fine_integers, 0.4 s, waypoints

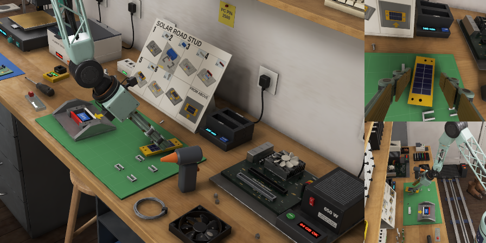R 656 -533 59, 58 -26 -77, -24 -96 14, 74. Base. Camera -216 -1616 977, 57 63 -52, 76 -65 5
65613,-53252,5906,27596,-2714,9473,7355,0,0,0

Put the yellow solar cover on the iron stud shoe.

66647,-53801,4522,27571,-2642,9502,7356,-1,12,-1
